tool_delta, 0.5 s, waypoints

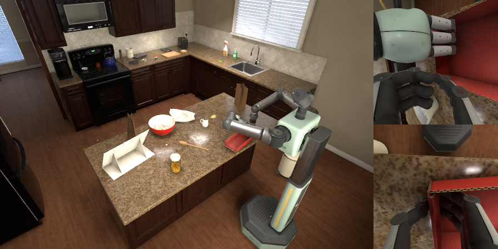R 633 1368 1693, 1 100 1, -71 1 -70, 9, tips 0 -13 143, 23 13 145, 0 13 146, -23 13 145. L 556 1291 1724, 60 72 34, -60 69 -40, 0, tips 0 0 145, 23 -11 108, 0 -11 108, -23 -11 108. Base. Camera 2303, 0 59 81, 100 0 0

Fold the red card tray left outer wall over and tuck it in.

R500499501500500500491t500518492i500486493m500487494r500485493 L490480538500500506500t500500500i500500500m500500500r500500500 B500500500
